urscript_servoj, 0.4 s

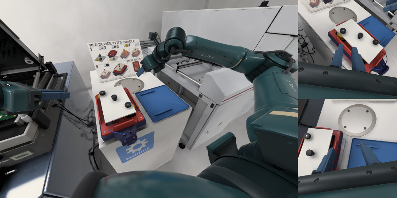R joints 101 64 -84 117 -104 65 37, 526 -224 215, 66 24 -71, 34 -94 0, 60. L joints 97 62 -82 125 -95 45 20, 468 102 227, 53 -65 -55, -77 -64 1, 20. Torso joints 381. Base. Head -27 40. Camera 105 -38 428, 68 -34 -65, -45 -89 0
servoj([1.7645, 1.1168, -1.4712, 2.0348, -1.8227, 1.1319, 0.6530]) # right
rq_move(117) # right
servoj([1.6909, 1.0807, -1.4321, 2.1825, -1.6648, 0.7825, 0.3476]) # left
rq_move(209) # left
set_torso([0.381])
set_base([0.000, 0.000, 0.0000])
set_head([-0.4670, 0.7043])

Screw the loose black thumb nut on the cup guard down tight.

halt
